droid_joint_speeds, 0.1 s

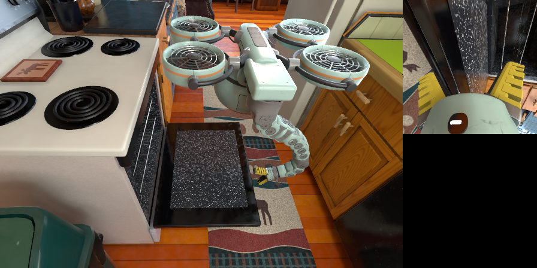R joints 87 -20 -1 9 1 30 89, 244 90 356, 1 -92 -40, 0 -40 92, 87. Torso joints 240. Camera 862 -261 1365, -69 3 -73, 2 100 3

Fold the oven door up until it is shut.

[0.17, -0.01, 0.08, 0.04, -0.07, -0.30, 0.05, 0.00, -0.007]
